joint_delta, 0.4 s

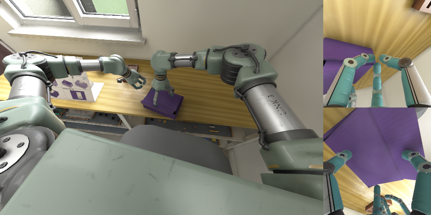R joints 90 -9 -109 72 122 -85 -6, 470 128 141, -2 0 -100, -36 93 1, 118, tips 0 -67 147, 57 33 147, -58 34 147. L joints 78 58 -101 99 87 -49 -69, 555 286 112, 38 -28 -88, 63 78 2, 11, tips 0 14 146, 12 -7 146, -12 -7 146. Torso joints 427. Base. Head 15 59. Camera 91 21 666, 49 13 -86, 26 -97 0

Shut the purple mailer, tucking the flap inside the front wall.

R458497501473506503473501t500500500i501501500m500500500 L494384540289748420124502t500501500i500500500m499499501 B500500500 E499500
